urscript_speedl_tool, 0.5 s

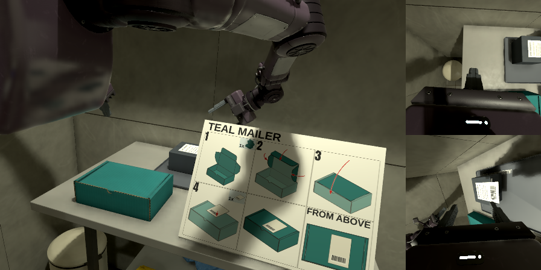R 71 253 903, -73 62 29, 55 78 -28, 76. L -318 251 911, 18 87 46, 93 0 -37, 0. Base. Camera 454, 2 32 95, 100 -7 0

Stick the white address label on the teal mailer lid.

speedl(in_tool([0.008, 0.103, 0.084, 0.05, -0.09, -0.17]), a=5) # right
rq_move(79) # right
speedl(in_tool([0.000, 0.000, 0.000, 0.00, 0.00, 0.00]), a=5) # left
rq_move(255) # left
set_base([0.000, 0.000, 0.000])
